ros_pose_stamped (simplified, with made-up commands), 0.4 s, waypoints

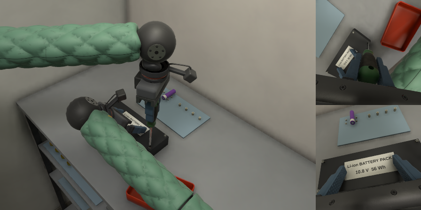R 828 -82 56, 61 -44 -65, -59 -81 0, 100. L 738 -164 192, 0 0 -100, -98 21 0, 31. Base. Camera 208 -237 698, 74 8 -67, 14 -99 4
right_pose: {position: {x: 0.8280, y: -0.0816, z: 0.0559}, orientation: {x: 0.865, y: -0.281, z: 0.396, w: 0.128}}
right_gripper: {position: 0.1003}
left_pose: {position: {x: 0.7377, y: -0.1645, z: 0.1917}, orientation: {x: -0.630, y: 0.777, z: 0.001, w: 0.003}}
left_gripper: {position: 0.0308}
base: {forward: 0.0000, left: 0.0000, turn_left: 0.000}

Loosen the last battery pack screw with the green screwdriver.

right_pose: {position: {x: 0.8279, y: -0.0830, z: 0.0487}, orientation: {x: 0.868, y: -0.281, z: 0.390, w: 0.128}}
left_pose: {position: {x: 0.7420, y: -0.1632, z: 0.1902}, orientation: {x: -0.916, y: 0.401, z: -0.001, w: 0.004}}
left_gripper: {position: 0.0002}
base: {forward: 0.0000, left: 0.0000, turn_left: 0.001}
